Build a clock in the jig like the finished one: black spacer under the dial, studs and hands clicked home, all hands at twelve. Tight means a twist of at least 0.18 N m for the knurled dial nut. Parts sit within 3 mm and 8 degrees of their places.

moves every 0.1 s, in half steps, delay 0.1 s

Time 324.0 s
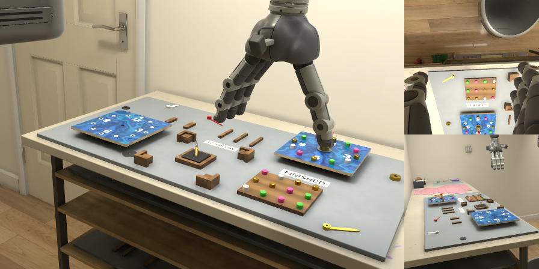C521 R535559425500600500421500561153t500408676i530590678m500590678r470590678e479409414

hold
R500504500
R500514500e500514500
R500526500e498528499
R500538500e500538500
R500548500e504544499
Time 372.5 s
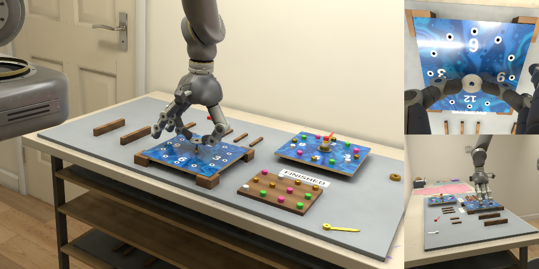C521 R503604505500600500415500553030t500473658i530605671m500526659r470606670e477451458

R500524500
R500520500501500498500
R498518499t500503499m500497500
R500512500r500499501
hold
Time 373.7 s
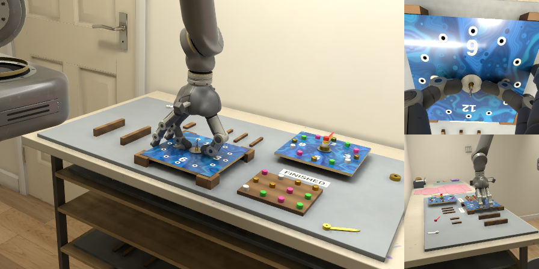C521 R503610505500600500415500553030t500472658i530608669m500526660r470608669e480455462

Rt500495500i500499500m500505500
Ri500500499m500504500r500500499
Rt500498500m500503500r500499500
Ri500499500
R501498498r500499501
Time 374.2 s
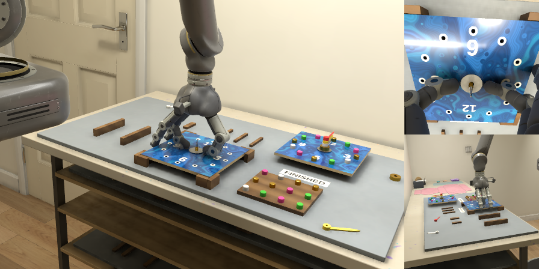C521 R503610505500600500415500553041t500467657i530609668m500531659r470608669e480455462

R500486500i500499501m500501501
R500472500t500501500i500499501m500500501
R500456500i500502499m500499500r500502499
R500444500i500509494r500510494
R500442500i500513491m500499500r500513491
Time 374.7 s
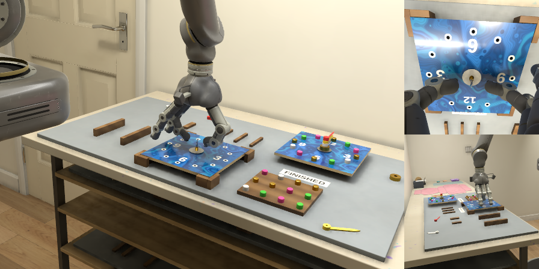C521 R503601505501600500415500553041t500467657i530610668m500532660r470611668e476450457

R500452500i500513491r500512491
R500472500t500499500i500508494
Ri500505496r500505496
Rr500503497
hold
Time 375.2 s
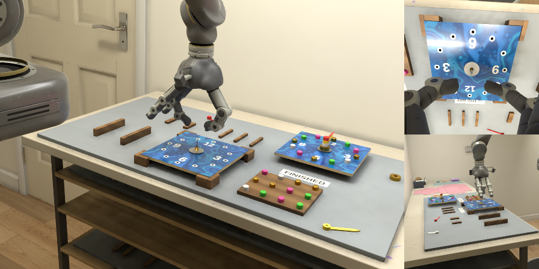C521 R503594505500600500415500553041t500467657i530623658m500531660r470622659e473446454

Rr500503497 B500500499
B500500493
B500500482
Rr500505496 B500500468
R503500499 B500500456
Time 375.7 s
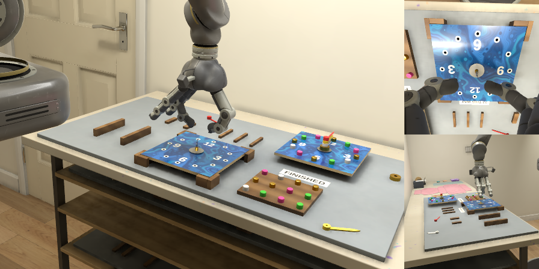C521 R506594502501600500417500556041t500467657i530625657m500531660r470622660e474446452

Rr500503497 B500500446
R500500498 B500500439
R500500498 B500500432
Rr500499500 B500500428
B500500426
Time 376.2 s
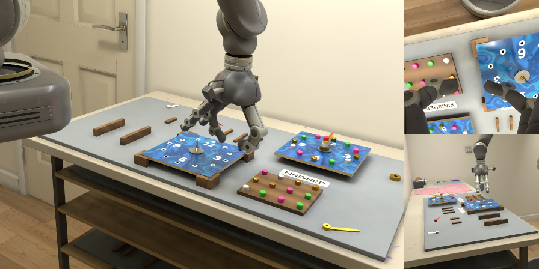C521 R525594476500600500432500573041t500467657i530625657m500531660r470625656e482446437

B500500427
Rr500501500 B500500430
Rr500500501 B500500435
Rr500500501 B500500442
B500500452
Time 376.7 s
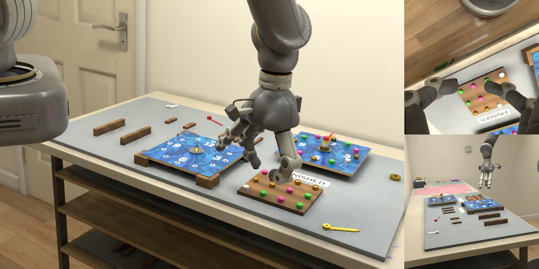C521 R538594443500600500454500589041t500467657i530625657m500531660r470625657e486446416

B500500464
B500500476
R499500502 B500500488
Rr500501499 B506500497
B519500501
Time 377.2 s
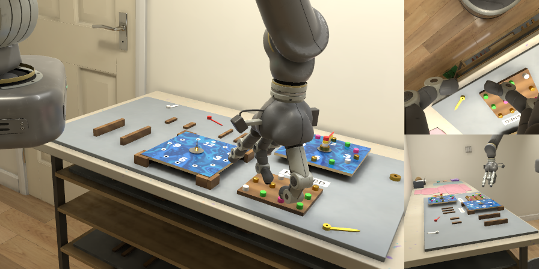C521 R541594429500600500464500593041t500467657i530625657m500531660r470624658e486446406

B534500501
B545500500
R503502501r500502498 B550500500
B546500500
B536500500
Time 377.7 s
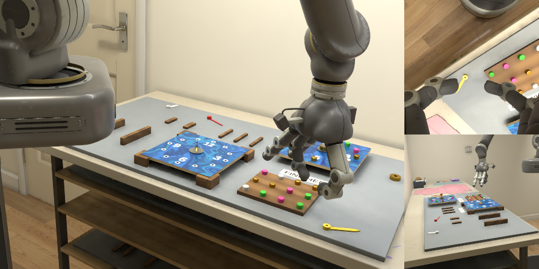C521 R562595436500600500463500593041t500467657i530625657m500531660r470623658e505446412

B521500500
hold
hold
hold
hold
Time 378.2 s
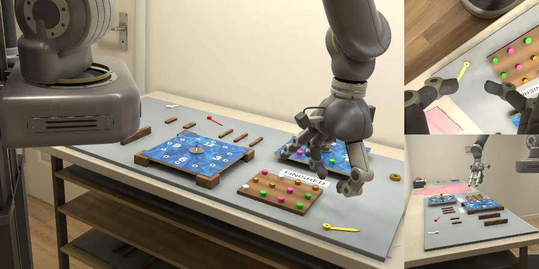C521 R569594438500600500463500593041t500467657i530625657m500531660r470623659e515446415

hold
R500498500
hold
hold
hold
hold
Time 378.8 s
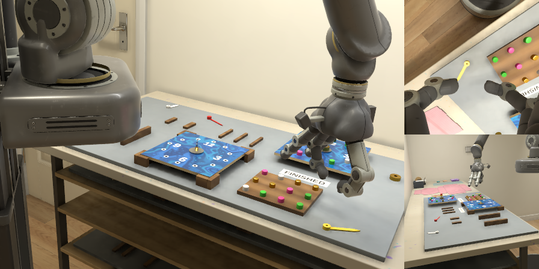C521 R569594438500600500464500593041t500467657i530625657m500531660r470623659e514446415

R524504522500504500500t500506500m500495500r500502498
R550510547500512500500
R570516568500518500500m500495500
R580516580500524500500t500503500m500496500
R585516582500530500500t500498500m500499500
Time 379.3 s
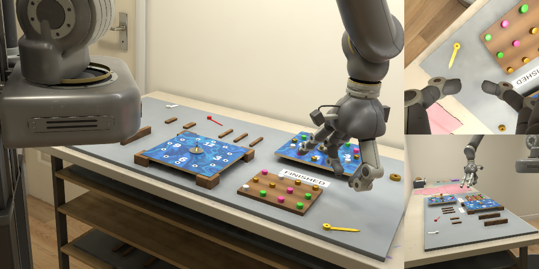C521 R581597449500600500474500596031t500472657i530625657m500526660r470622659e521451420

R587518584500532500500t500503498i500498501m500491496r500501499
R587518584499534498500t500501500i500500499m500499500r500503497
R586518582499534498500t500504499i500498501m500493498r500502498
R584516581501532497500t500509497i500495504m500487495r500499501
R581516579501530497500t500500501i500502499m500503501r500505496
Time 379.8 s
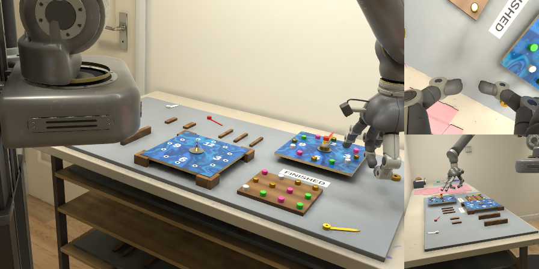C521 R607602475499600500508500600019t500475656i530622659m500518657r470621661e536475440

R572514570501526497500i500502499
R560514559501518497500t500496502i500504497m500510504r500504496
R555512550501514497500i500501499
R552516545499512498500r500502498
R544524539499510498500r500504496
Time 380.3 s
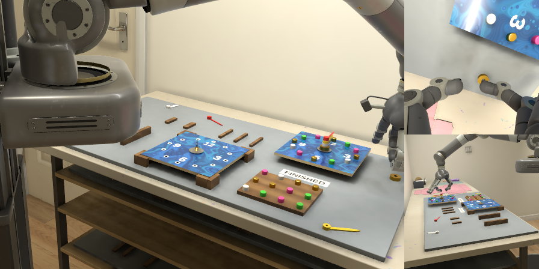C521 R623605490499600500526500597027t500474658i530625657m500524660r470621660e541494451

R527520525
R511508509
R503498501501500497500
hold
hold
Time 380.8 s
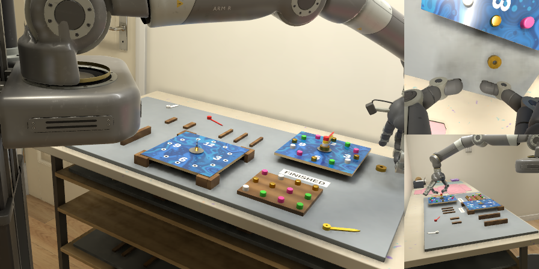C521 R627609495500600500529500596027t500473658i530625657m500524660r470622659e542509456

R498490507500498500500
R494476521500496500500
R487478540500492500500
R481492552500490500500
R483510547500492500500
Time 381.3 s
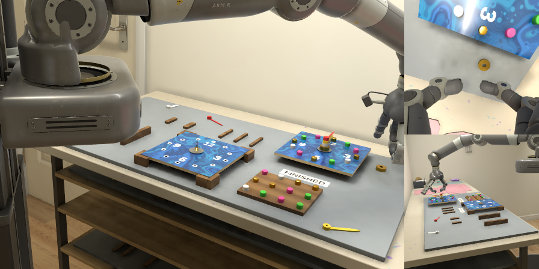C521 R625605501500600500525500597027t500473658i530625657m500524660r470622659e541507458

R490522535500494500500
R495520516500496500500
R498508507
hold
hold
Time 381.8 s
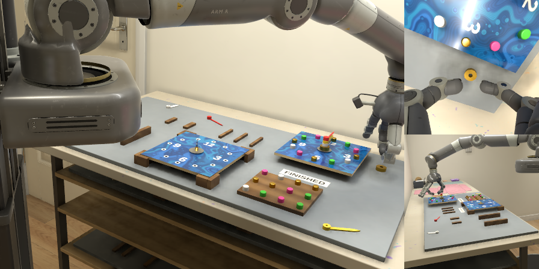C521 R623608507500600500521500598027t500473658i530625657m500524660r470622659e539512463

R499510498
R499520498
R499526498
R500524500
R500518500
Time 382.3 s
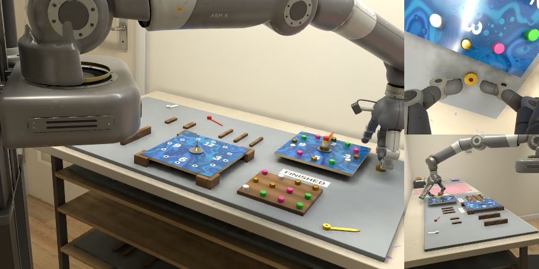C521 R623613507500600500521500598027t500473658i530625657m500524660r470622659e539515463

R500512500t500505500m500496500r500503497
R502506499m500495500
Rt500505500
Rt500504500m500495500
Rm500495500
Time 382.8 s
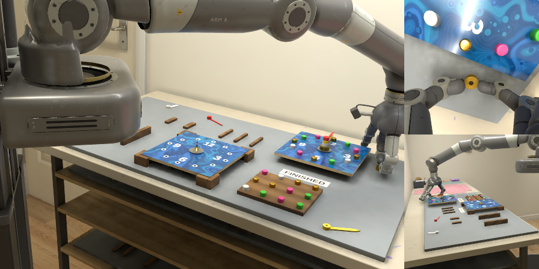C521 R623615507500600500521500598018t500478658i530625657m500519660r470621660e539517463

Rt500499499m500499499r500503497
Rt500500499i500495504m500497498r500501499
R500496500i500493506r500499501
R500486500t500502499i500493506m500496499r500498501
R500476500i500492506r500498501
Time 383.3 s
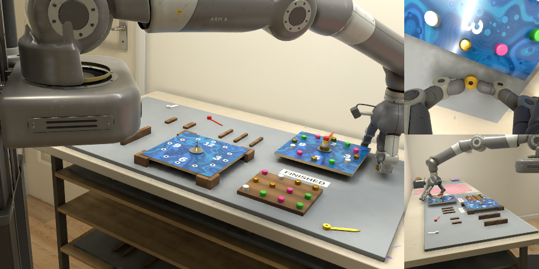C521 R623615507500600500521500598018t500477658i530620661m500518660r470619662e539517463

R500468500i500493505r500498501
R496452499r500494504
R492436500500498500500i500496503r500494505
R473440500500488500500
R453454498501480502500
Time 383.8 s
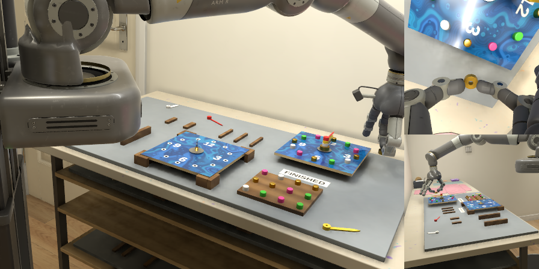C521 R620601507501600500517500599018t500477658i530611667m500518660r470613667e538500461

R441460498501474502500r500499500
R426474498500466500500r500502498
R411490498500458500500r500501499
R399500500499448503500r500499500
R391500499499438503500
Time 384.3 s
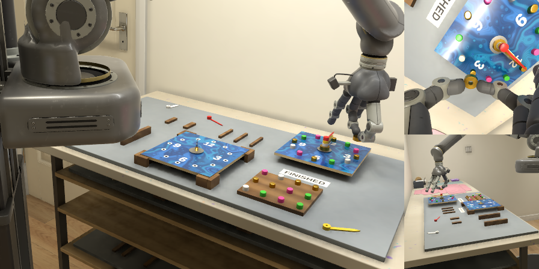C521 R601595507501600501485499599018t500477658i530611668m500518660r470613666e533479457

R384500499498430501500
R382500497498426501500
R382500497499422503500
R384500499499420503500
R384500497499422503500
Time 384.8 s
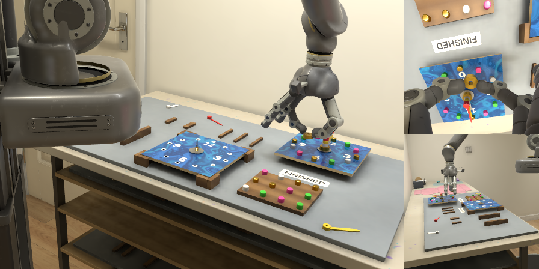C521 R569595506501600500424501565018t500477658i530611668m500518660r470610667e523460451

R384500497499422503500
R384500499501422502500
R384500499501424502500
R384500499499430503500
R384500499499434503500
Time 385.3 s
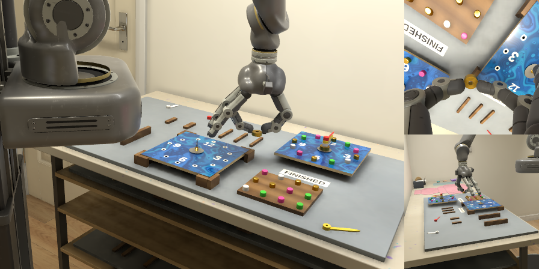C521 R533595506500600500401501488018t500477658i530611668m500518660r470610667e513448448

R386500498501440502500
R386500498500448500500
R399506498498458501500
R425514501499472503500
R456516501501486502500
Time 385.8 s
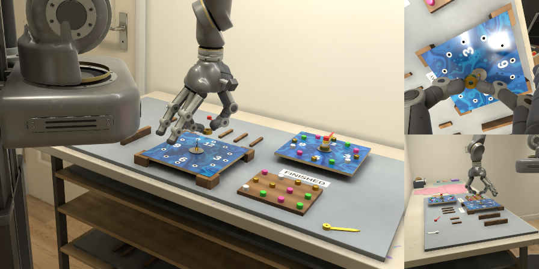C521 R507596505501600500415500447018t500477658i530611668m500518660r470610667e506444451

R483514499501496502500
R496508499
hold
hold
hold
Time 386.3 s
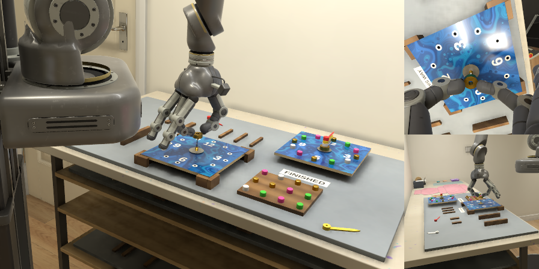C521 R503599505500600500417500444018t500477658i530611668m500518660r470610667e505445454

R499512498
R499524498
R500528500
R500526500
R500522500
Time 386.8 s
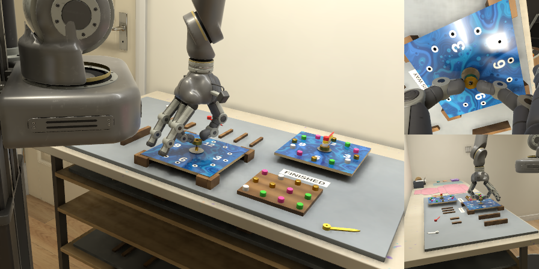C521 R503605505499600500417500444018t500477658i530611668m500518660r470610667e507448459

R502518499
R500512500
hold
hold
R500502500499546498500
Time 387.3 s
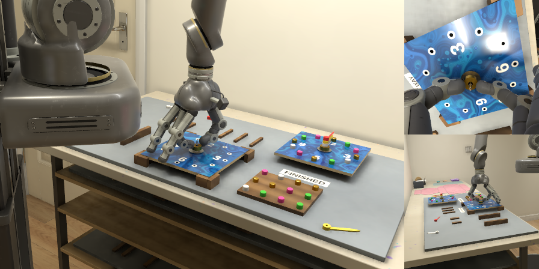C521 R503607505500600500417500444017t500477658i530611668m500517660r470610667e508450461

R501502502500592500500
R501502502500608500500
R501500502500610500500
R501500502500610500500
R503502501500608500500
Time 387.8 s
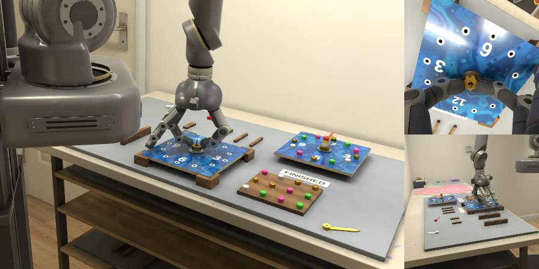C521 R503607505500600500404500528017t500477658i530611668m500517660r470610667e501448465

R503502501500606500500
R503502501500608500500
R503502501500608500500
R504502501500608500500
R504502501500606500500
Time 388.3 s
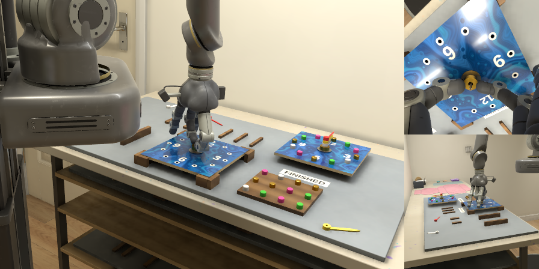C521 R503607506500600500486500599017t500478658i530611668m500517660r470610667e492446472

R504502499500606500500
R504502499500608500500
R503502497500608500500
R503502497500606500500
R501502497500606500500
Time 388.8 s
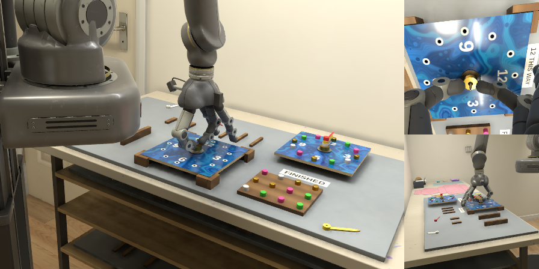C521 R504607506500600500572500569017t500477658i530611668m500517660r470610667e486445476

R501502497500608500500
R501502497500608500500
R501502496500606500500
R499502496500606500500
R499502496500606500500
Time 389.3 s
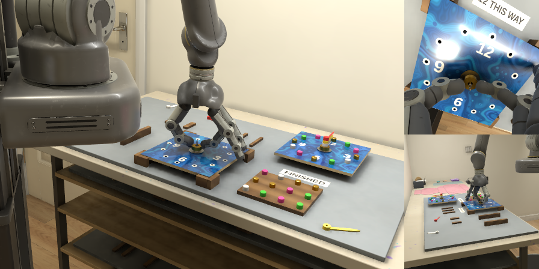C521 R504607505500600500596500473017t500477658i530611668m500517660r470610667e478446481

R499502498500606500500
R499502498500608500500
R497502499500608500500
R497502499500608500500
R497502499500606500500
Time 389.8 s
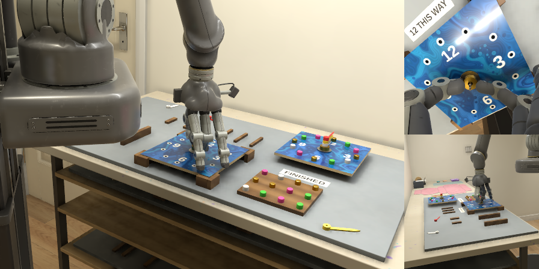C521 R503607505500600500525500403017t500477658i530611668m500517660r470610667e467448487

R498502501500606500500
R498502501500608500500
R500502500500608500500
R500502500500606500500
R500502500500606500500
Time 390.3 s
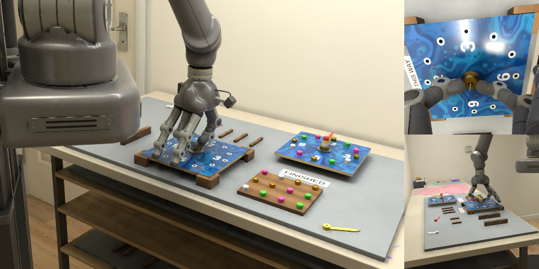C521 R503607505500600500422500438017t500477658i530611668m500517660r470610667e451455496

R500502500500600500500
R500502500500562500500
R500502500
hold
hold
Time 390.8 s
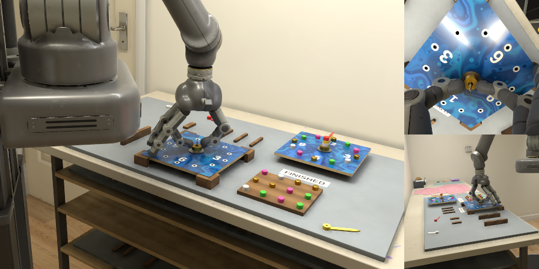C521 R503607505500600500402500481017t500477658i530611668m500518660r470610667e444459499

Rm500499500
Rt500499500m500499500
Rt500498500m500501500
Rt500497500m500503500
Rt500495500m500505500
Rt500497500
Ri500506496m500504500r500506496
Ri500510493r500509494
Ri500511492r500510493
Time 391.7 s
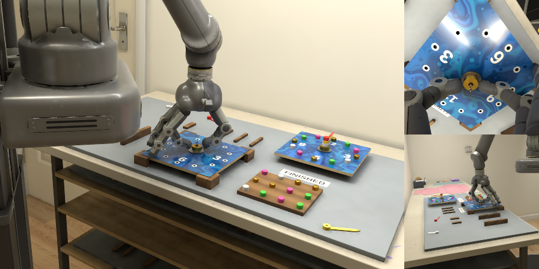C521 R503608505500600500402500481026t500473658i530612667m500523660r470611667e445459499

Ri500508493r500509493
R500494500t500501500
R500482500i500504496r500504497
R500474500r500502498
R499472498
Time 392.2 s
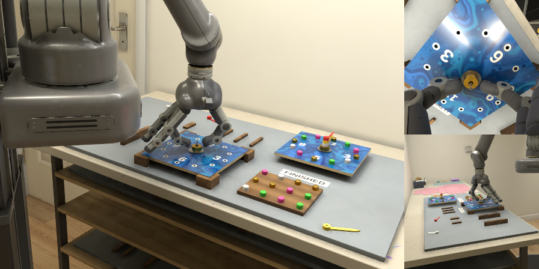C521 R503605505500600500402500481027t500474658i530620661m500524660r470624657e443456497

R499480498
hold
R500498500
hold
hold
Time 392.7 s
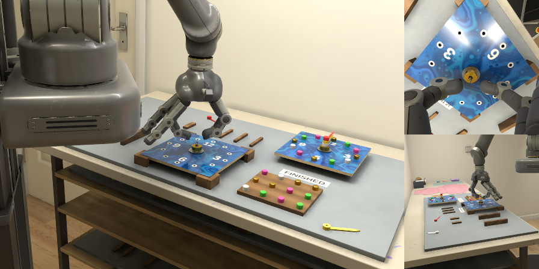C521 R503602505500600500402500481027t500474658i530620661m500524660r470624657e442455495

Rt500497503m500503503
Rt500484514m500516513
Rt500463521m500541520
Rt500447517i500503497m500551516
Rt500451507m500545506
Rt500465498m500531498
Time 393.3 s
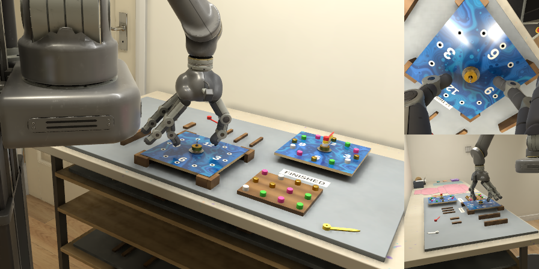C521 R503602505500600500402500481111t500434679i530620661m500568681r470624657e442455495

Rt500481496i500503497
Ri500503497
hold
R502500499500482500500t500507500i500506494m500491500
R502500499500448500500t500511500m500488500
